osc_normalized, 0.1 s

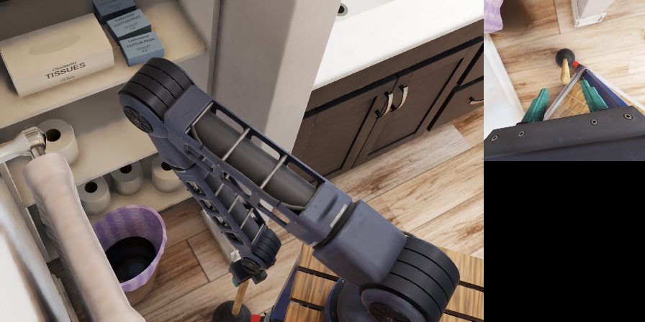R 399 -229 470, 4 -4 -100, -69 -73 0, 59. Camera 420 340 2010, 5 -51 -86, -96 -26 10

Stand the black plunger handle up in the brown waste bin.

[0.000, -0.013, -0.065, 0.000, 0.000, 0.000, -0.08]
